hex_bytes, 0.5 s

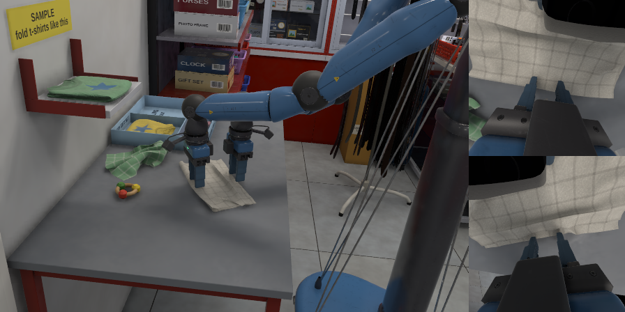R 48 600 1125, -1 100 0, -39 0 92, 40. L -70 599 1074, 5 100 2, 39 0 -92, 40. Base. Camera 1443, 3 43 90, 100 -7 0

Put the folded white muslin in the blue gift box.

7DF82386F8008008009218057F9873800800800930800800800
